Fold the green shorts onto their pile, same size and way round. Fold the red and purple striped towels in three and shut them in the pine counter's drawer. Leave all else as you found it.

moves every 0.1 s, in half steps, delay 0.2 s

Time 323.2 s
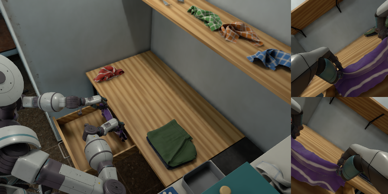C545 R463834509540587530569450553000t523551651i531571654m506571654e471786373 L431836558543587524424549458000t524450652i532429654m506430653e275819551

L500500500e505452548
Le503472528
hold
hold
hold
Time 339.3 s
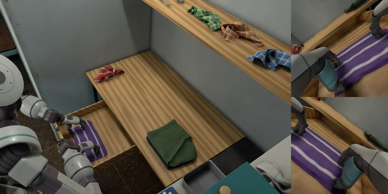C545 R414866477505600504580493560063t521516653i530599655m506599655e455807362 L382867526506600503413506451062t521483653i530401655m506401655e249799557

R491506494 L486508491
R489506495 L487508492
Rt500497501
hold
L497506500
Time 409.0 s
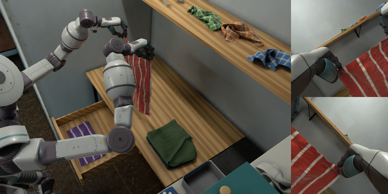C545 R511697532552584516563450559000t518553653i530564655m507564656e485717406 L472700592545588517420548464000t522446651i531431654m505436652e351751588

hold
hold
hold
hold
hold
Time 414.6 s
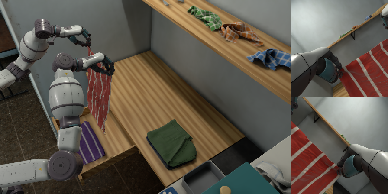C545 R459698498553584514565449556000t518553653i530564655m507564656e433718374 L420698559546586521421550464000t522446651i531431654m505436652e301750557

hold
hold
hold
hold
hold
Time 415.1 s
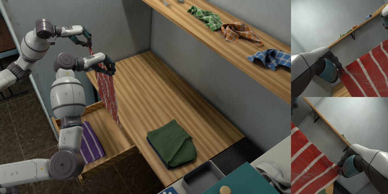C545 R460698499553584514565449556000t518553653i530564655m507564656e433718374 L421698560546587521421550464000t522446651i531431654m505436652e302750557

hold
hold
hold
hold
hold
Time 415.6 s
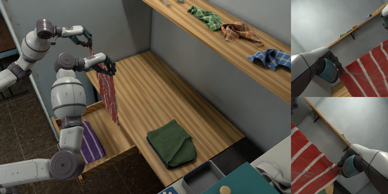C545 R461699499553584513566450556000t518553653i530564655m507564656e433718374 L422699560545587521421550464000t522446651i531431654m505436652e302750557

hold
hold
hold
hold
hold
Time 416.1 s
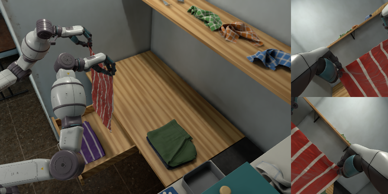C545 R461699499553584513566450556000t518553653i530564655m507564656e433718374 L422699560545587521421550464000t522446651i531431654m506436652e302750557

hold
hold
hold
hold
hold
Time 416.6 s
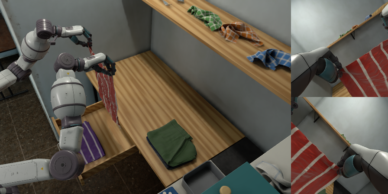C545 R461699499553584513566450556000t518553653i530564655m507564656e433718374 L422699560545587521421550464000t522446651i531431654m505436652e302750557

hold
hold
hold
hold
hold
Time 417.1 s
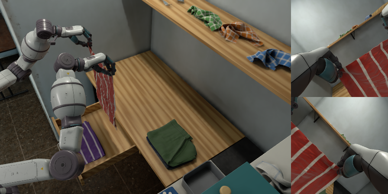C545 R460699499553584513566450556000t518553653i530564655m507564656e433718374 L422699560545587521421550464000t522446651i531431654m505436652e302750557

hold
hold
hold
hold
hold
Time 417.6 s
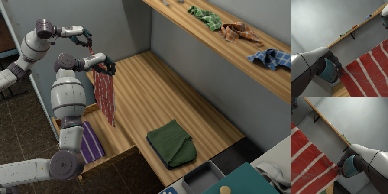C545 R460699499553584513566450556000t518553653i530564655m507564656e433718374 L422699560545587521421550464000t522446651i531431654m505436652e302750557

hold
hold
hold
hold
hold
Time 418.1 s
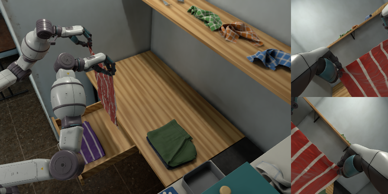C545 R461699499553584513566450556000t518553653i530564655m507564656e433718374 L422699560545587521421550464000t522446651i531431654m506436652e302750557

hold
hold
hold
hold
hold
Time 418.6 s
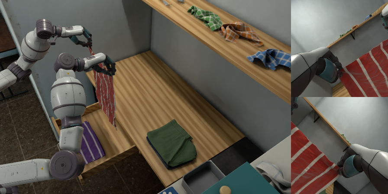C545 R461699499553584513566450556000t518553653i530564655m507564656e433718374 L422699560545587521421550464000t522446651i531431654m505436652e302750557

hold
hold
hold
hold
hold
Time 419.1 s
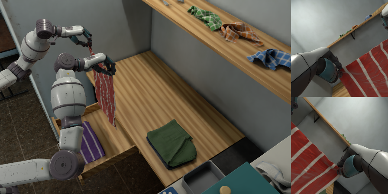C545 R460699499553584513566450556000t518553653i530564655m507564656e433718374 L422699560545587521421550464000t522446651i531431654m505436652e302750557

hold
hold
hold
hold
R500510500 L500510500
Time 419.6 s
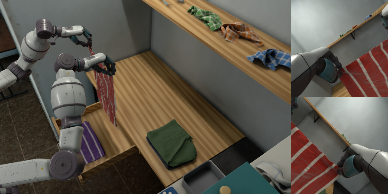C545 R461699499553584513566450556000t518553653i530564655m507564656e433718374 L422699560545587521421550464000t522446651i531431654m505436652e302750557

R500524500 L500524500
R503536500502500499500 L501536502500500497500
R504542502 L502542503
R504546502502500499500 L502546503502500499500
R505546504500500497500e503526488 L504546502503498498500
R507544502500500497500e502522489 L505546504
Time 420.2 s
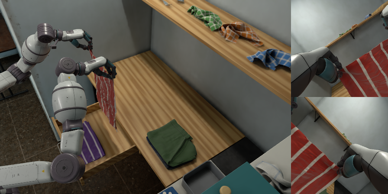C545 R461706499553583514565449556000t518553653i530564655m507564656e434723373 L422706560546586521422551464000t522446651i531431654m505436652e299755557

R507546502502500499500e502524489 L505546506500500497500
R508544504503500498500e501526492 L505544506500500497500
R510550507e501530492 L509548506500500497500
R511542509503500498500e501526494 L513544508502500496500
R514542509503500498500e499526496 L514542509
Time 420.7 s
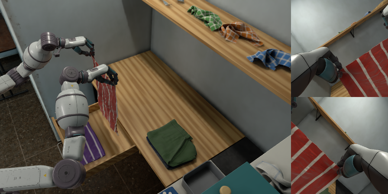C545 R463718500555582515564447556000t518553653i530564655m507564656e434730370 L423718561548585522423553464000t522446651i531431654m505436652e294764556

R517544510502500496500e499526498 L517542510500500497500
R518536511e499520498 L519536513502500496500
R519540513503502498500 L522538514502500496500
R525532517 L525534517502500496500
R529532519502500496500 L527530520
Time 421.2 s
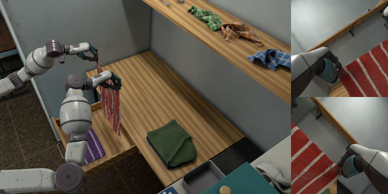C545 R466728503557581517563444555000t518553653i530563655m507564656e434736369 L427728563551583523425556465000t522446651i531431654m506436652e292771554

R529530519 L529530519500500497500
R526524516 L526522516502500496500
R521516512502500499500 L519516513
R512508506 L510506507
R503502500502500499500
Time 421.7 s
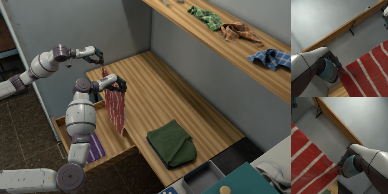C545 R474737508558579518562442553000t518553653i530563655m507564656e433742371 L435737568553581524426558466000t522446651i531431654m506436652e293776552

hold
hold
hold
hold
hold
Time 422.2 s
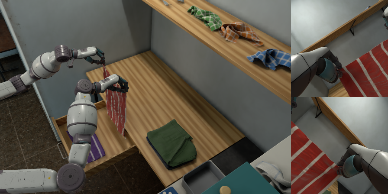C545 R476738508559579519561441553000t518552653i530563655m507564656e433743372 L436738569553581525427559466000t522446651i531431654m506436652e294776552

hold
hold
hold
hold
hold
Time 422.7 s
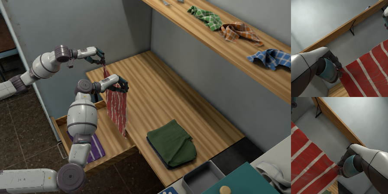C545 R476738508559579519561441553000t518553653i530563655m507564656e433743372 L436738569553581525427559466000t522446651i531431654m506436652e294776552

hold
hold
hold
hold
hold
